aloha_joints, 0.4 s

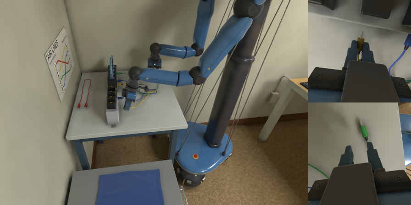R joints -12 -6 110 -17 -109 104, 384 -217 56, -3 -30 -95, -99 12 0, 33. L joints -8 19 79 -2 -83 8, 603 150 50, 25 0 -97, 0 -100 0, 13. Torso joints 726. Base. Camera 612 997 745, -15 -77 -62, -99 17 3
[-0.140, 0.329, 1.380, -0.038, -1.457, 0.141, 0.14, -0.202, -0.097, 1.920, -0.304, -1.906, 1.810, 0.35, 0.726, 0.000, 0.000, 0.000]

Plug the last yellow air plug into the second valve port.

[-0.141, 0.343, 1.358, -0.039, -1.446, 0.144, 0.00, -0.209, -0.111, 1.915, -0.297, -1.897, 1.844, 0.35, 0.726, 0.000, 0.000, 0.000]
